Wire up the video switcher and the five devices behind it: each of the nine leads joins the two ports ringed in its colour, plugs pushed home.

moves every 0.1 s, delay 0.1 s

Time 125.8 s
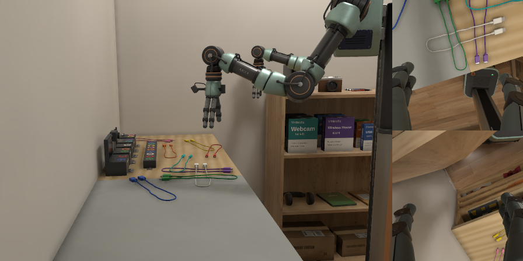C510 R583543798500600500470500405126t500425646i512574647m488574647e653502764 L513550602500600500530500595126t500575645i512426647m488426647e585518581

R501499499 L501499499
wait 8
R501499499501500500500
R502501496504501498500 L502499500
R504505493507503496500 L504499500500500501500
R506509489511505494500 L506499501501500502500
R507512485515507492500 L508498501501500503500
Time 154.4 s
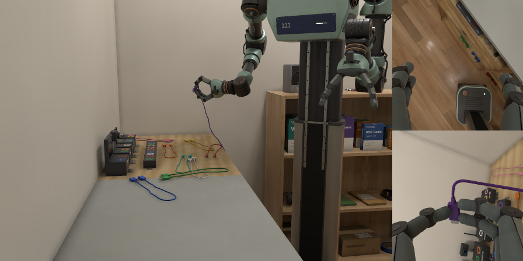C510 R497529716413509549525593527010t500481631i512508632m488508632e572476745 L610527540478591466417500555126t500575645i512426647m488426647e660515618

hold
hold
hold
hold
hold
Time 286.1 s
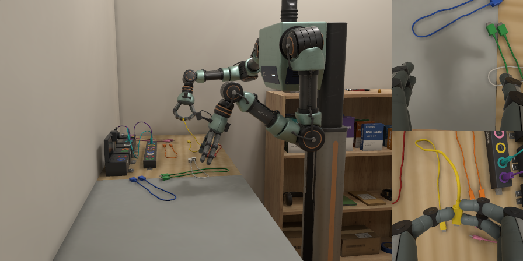C510 R474569749477587456403478506006t500487629i512510630m488511630e566512777 L503575578459591496491500600126t500575645i512426647m488426647e595562587

R449495493475518519500t500520485i500483489m500482489
R450498493476519520500
R450500493477520520500
R451502492478520519500
R451504492478521518500
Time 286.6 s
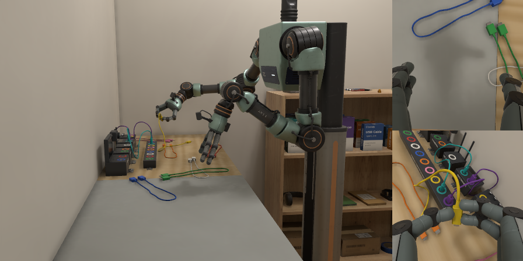C510 R446567746435548440424460551006t500487629i512510630m488511630e561530765 L503575578459591496491500600126t500575645i512426647m488426647e595562587

R452507491479524516500
R452509491479526515500
R455512491481527512500
R458515491481528509500
R465517492484526504500
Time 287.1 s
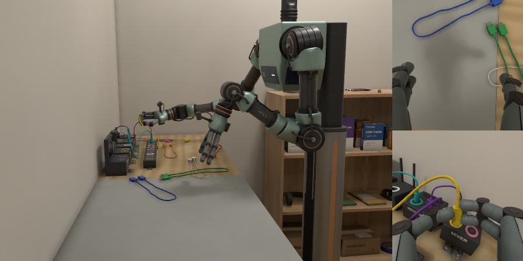C510 R420572743406510467466473590006t500487629i512510630m488511630e550545743 L503575578459591496491500600126t500575645i512426647m488426647e595562587

R474517493487522500500
R484514494491516498500
R491511496493511498500
R496505498497506499500t500519487i500484491m500483490
Rt500516490i500487493m500485492
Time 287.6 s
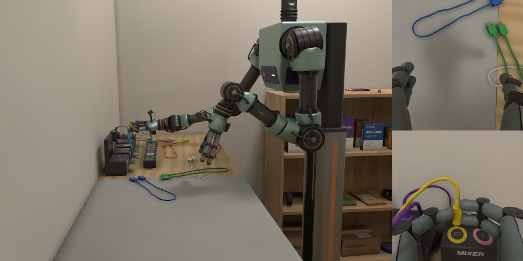C510 R411579741401508491490489599006t500487629i512510630m488511630e543548732 L503575578459591496491500600126t500575645i512426647m488426647e595562587

Rt500515491i500488493m500486493
hold
hold
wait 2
R501497499
hold
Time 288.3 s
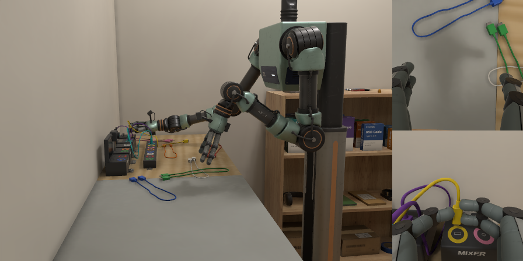C510 R411579741401508491490488599006t500487629i512510630m488511631e543548731 L503575578459591496491500600126t500575645i512426647m488426647e595562587

hold
hold
R503505501501499500500
R504510503501497500500
R503508502
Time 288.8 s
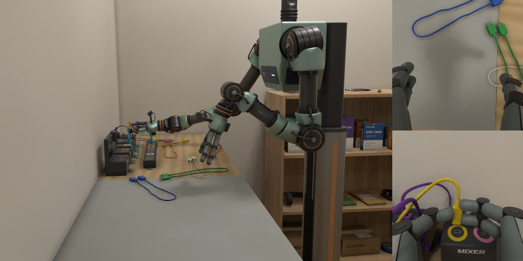C510 R411581741401508490489488599006t500487629i512510630m488511631e542548732 L503575578459591496491500600126t500575645i512426647m488426647e595562587

R501504501
R500502499
R500501499501500500500
R500502499
R501503499
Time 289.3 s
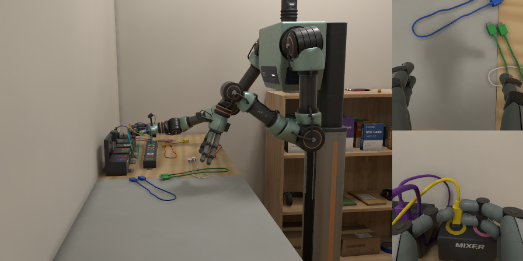C510 R411583742401508489488487598006t500487629i512510630m488511631e540547731 L504575578459591496491500600126t500575645i512426647m488426647e595562587

Rt500516489i500487492m500485491
Rt500518487i500485491m500483490
Rt500520486i500483490m500482489
Rt500521485i500483489m500481488
hold
R502503500500500501500
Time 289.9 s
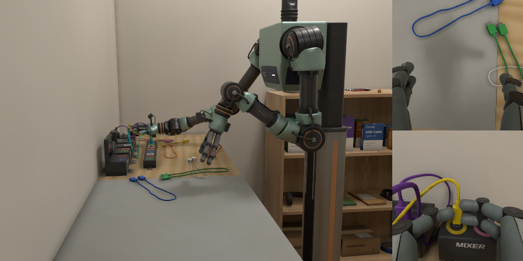C510 R411583742401508489488487598006t500487629i512510630m488511631e540547731 L504575578459591496491500600126t500575645i512426647m488426647e595562587

R502505500
R502507500500500502500
R502508500
R502510500
R502511500
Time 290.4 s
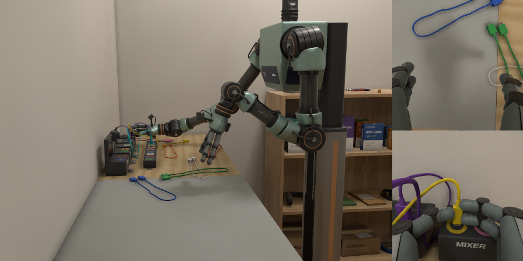C510 R411583741401505488488486598006t500488629i512510631m488511631e538546730 L504575578459591496491500600126t500575645i512426647m488426647e595562587

R502512500
R502513500
R502513501
hold
R502510500
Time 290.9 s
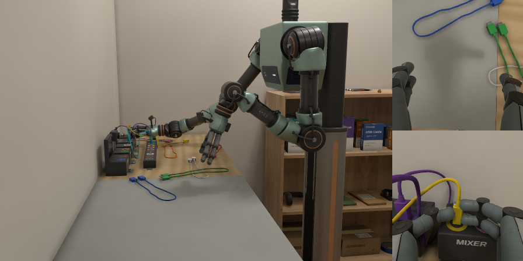C510 R411585742401504488488486598006t500488629i512510630m488511631e536545729 L504575578459591496491500600126t500575645i512426647m488426647e595562587

hold
hold
R502505500
R502500500
R501498500
R502497500
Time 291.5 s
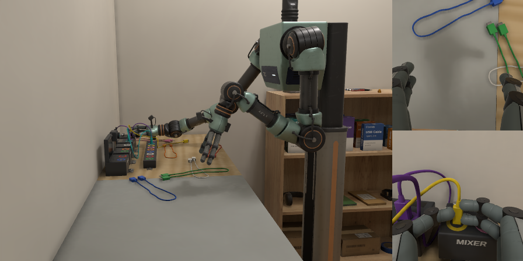C510 R411584742401506488488487598006t500488629i512510630m488511631e539546730 L503575578459591496491500600126t500575645i512426647m488426647e595562587

hold
R501497499t500519486i500484490m500482489
Rt500516489i500486492m500485491
Rt500515490i500487493m500486492
Rt500516489i500487492m500485491
R501498499t500510493i500492495m500491495
R501499499t500499498i500503498m500502498
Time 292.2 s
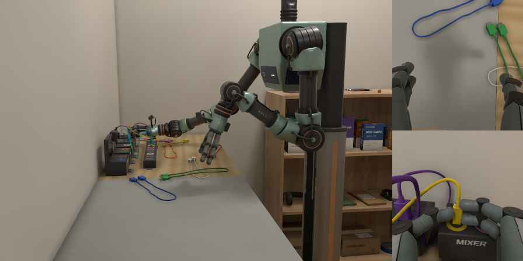C510 R411584742401506489488487598006t500487629i512510631m488511631e539547730 L503575578459591496491500600126t500575645i512426647m488426647e595562587

Rt500491501i500510500m500509500
R503499500t500490502i500511500m500510500
R506498500t500491501i500509501m500509501
R510497501t500493499i500504500m500504500
R516495502i500501500
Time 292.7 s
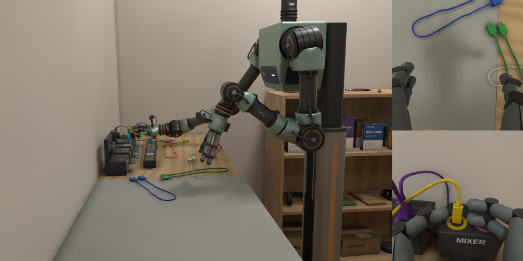C510 R413584742401506489488487598028t500477630i512522631m488521631e542548731 L503575578459591496491500600126t500575645i512426647m488426647e595562587

R522491502
R529490502t500501500i500499500
R534491504500499499500t500503501
R539491504500497497500
R539488504500495496500t500502501
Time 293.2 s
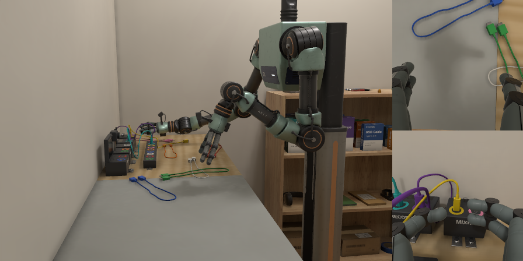C510 R428580744401508487486487598026t500478629i512521630m488521631e561551740 L503575578459591496491500600126t500575645i512426647m488426647e595562587

R531488504500492497500
R521487504501489499500
R518485505503485497500
R520483507504481494500
R525482510507477489500
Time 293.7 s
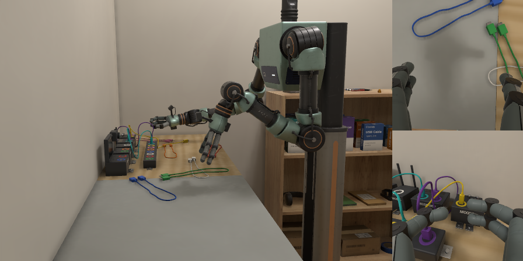C510 R440573746407516466464485592025t500478630i512521630m488521631e571542757 L503575578459591496491500600126t500575645i512426647m488426647e595562587

R530484513509475483500
R532488514511477478500
R532492514513480475500
R531497514515484473500
R532501516517487472500
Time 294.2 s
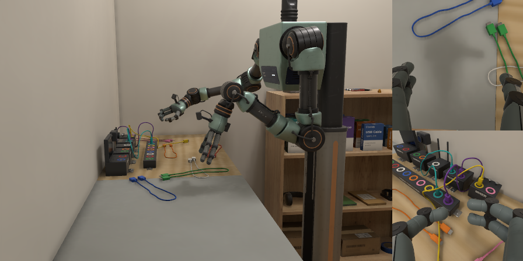C510 R457570753440557444427491568025t500478630i512521630m488521631e569519774 L504575578459591496491500600126t500575645i512426647m488426647e595562587

R533507516519492472500
R533512516520495473500
R533518516522498473500
R530525515523501475500
R526530513524504478500
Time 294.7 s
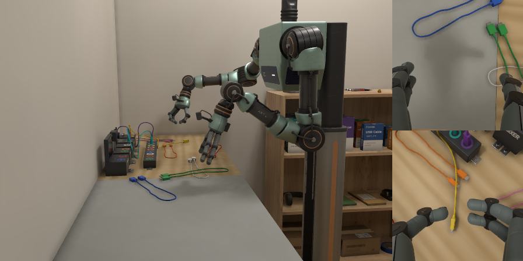C510 R475579763482594470422505562025t500478630i512521630m488521631e565518774 L504575578459591496491500600126t500575645i512426647m488426647e595562587

R521533510523506481500
R516532506520507485500
R511527502516507490500
R507520499512505494500
R504514498508503496500
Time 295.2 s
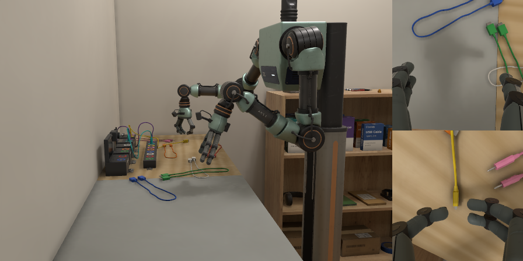C510 R482594767503600502431501572025t500478630i512521630m488521631e560534762 L503575578459591496491500600126t500575645i512426647m488426647e595562587

R502507499504502498500
hold
R501499499
hold
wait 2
R498506495505501495500t500501499i500499500m500499500
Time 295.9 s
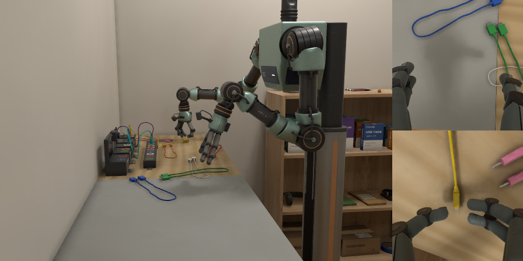C510 R483596767505600505432500573025t500478630i512521630m488521631e559536759 L503575578459591496491500600126t500575645i512426647m488426647e595562587

R495512491508501491500t500507496i500494498m500494498
R495513490506501492500t500501499i500499500m500498500
R498511495t500507497i500494498m500494498
R501508499t500499502i500500501m500500501
R502506501t500502499i500497499m500497499
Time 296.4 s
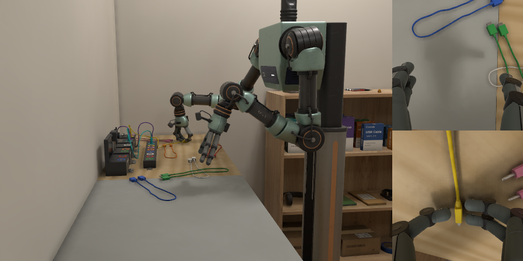C510 R481602765515598512433501574015t500484627i512516629m488516629e552542749 L503575578459591496491500600126t500575645i512426647m488426647e595562587

R501503500t500497502i500502501m500501501
R501501499m500501501
Ri500503502
R501501499
Ri500503503
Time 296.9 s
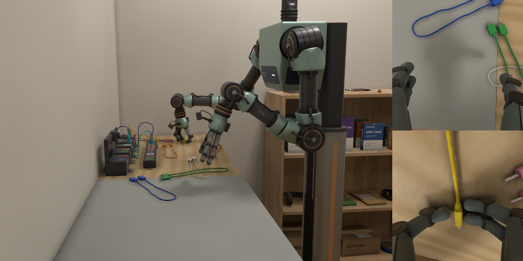C510 R481603765514598513433500574018t500481629i512516629m488517631e552543749 L504575578459591496491500600126t500575645i512426647m488426647e595562587

hold
Rt500505500i500499503m500496500
Ri500497502m500495500
Rt500505500m500495500
Rt500504500i500496501m500495500
Rt500503500i500496501m500495500
Rt500501500m500498500
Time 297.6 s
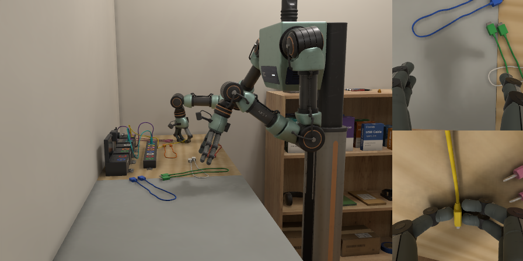C510 R481603765514598513433500574008t500487630i512513629m488512631e552543749 L503575578459591496491500600126t500575645i512426647m488426647e595562587

Rt500499499i500501501
Rt500501499i500500501m500498499
Rt500503498i500499500m500497498
Rt500504498m500496498
R502501499t500504498i500498500
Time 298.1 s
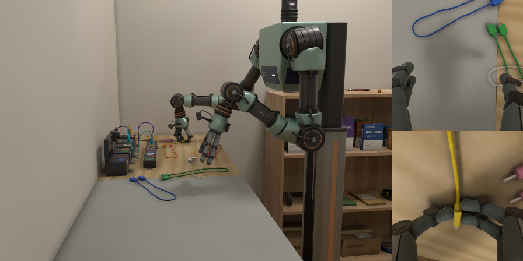C510 R481603765514598513433500574007t500487629i512512629m488510631e552543749 L503575578459591496491500600126t500575645i512426647m488426647e595562587

R502498499
R502495499
R501491499i500497499
R501488499
R501491500t500502499i500498500m500497499
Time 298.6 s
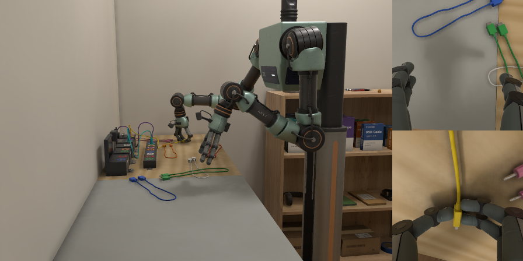C510 R481601765515598512433501574006t500488629i512511630m488510631e552542750 L503575578459591496491500600126t500575645i512426647m488426647e595562587

hold
R501498499
Ri500498499
R500497499501500500500t500504498i500497498m500496498
R499490499504502502500t500509495i500494496m500493496 L500499499500500501500
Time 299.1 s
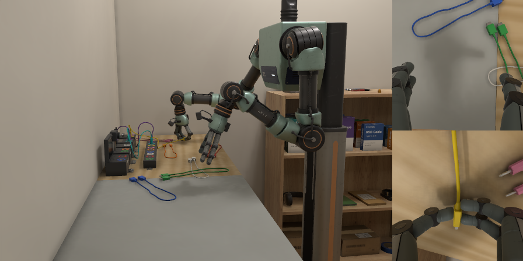C510 R481600765515598513433501574006t500488629i512511630m488510631e552542750 L503575578459591496491500600126t500575645i512426647m488426647e595562587

R498480500508505504500t500513492i500490494m500489494 L499498499
R497470502513509506500t500514491i500489493m500488493 L498496499500500503500
R496462502516513508500t500514491i500488493m500487493 L497493499500500504500
R495456503519516512500t500515490i500487493m500486492 L495492498500500505500
R494452504521518516500 L492490498499500507500
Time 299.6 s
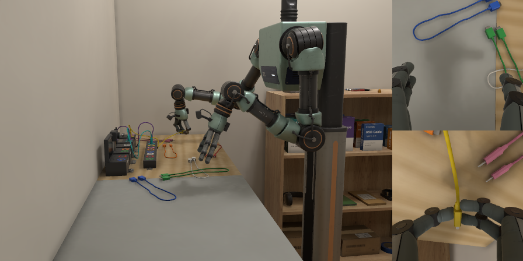C510 R479586766508595531446478581005t500488629i512511629m488510631e553542750 L502573578455589496491500600126t500575645i512426647m488426647e595562587

R493454505519519518500t500517488i500486492m500485491 L491489498499500508500
R492456505518521520500t500519486i500485490m500483489 L490487499499500509500
R492460506516521521500t500520485i500484489m500482489 L488486499499500510500
R492462507515521522500 L487485498499500510500
R491464508514521523500 L486484498500500511500
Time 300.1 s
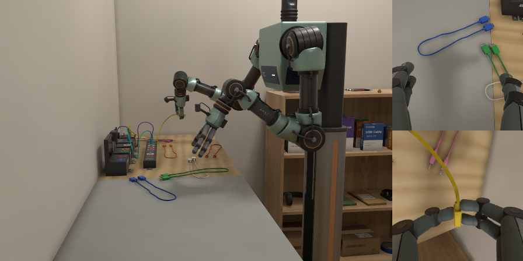C510 R474563770494580559491440580004t500489629i512510630m488510631e551543748 L496567577442581494491501600126t500575645i512426647m488426647e596562588

R491465507513521523500 L486483498500500512500
R491467507512522523500 L486484498499500512500
R492469508511522523500 L486483498499500512500
R492472508510522523500t500517488i500486491m500484490 L485483498499500512500
R491474508510522523500t500514490i500488492m500487492 L485483498499500512500
